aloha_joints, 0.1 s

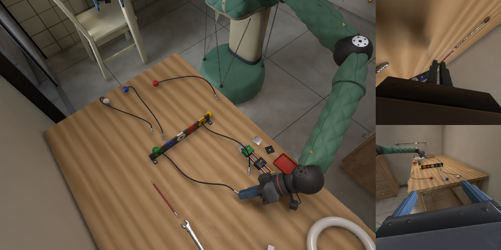R joints 33 68 -28 122 -52 36 -59, 681 -246 948, 35 92 -16, 93 -32 18, 110. L joints 77 74 -81 59 -40 57 57, 867 811 818, 65 -51 -57, 74 22 64, 7. Torso joints 477. Camera 1079 893 1642, -27 -43 -86, -74 66 -10
[1.338, 1.283, -1.412, 1.028, -0.692, 0.989, 0.998, 0.07, 0.576, 1.181, -0.490, 2.134, -0.916, 0.635, -1.034, 1.00, 0.477]

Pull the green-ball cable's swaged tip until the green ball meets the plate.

[1.340, 1.288, -1.414, 1.022, -0.698, 0.993, 1.017, 0.00, 0.577, 1.181, -0.490, 2.134, -0.917, 0.635, -1.034, 1.00, 0.477]
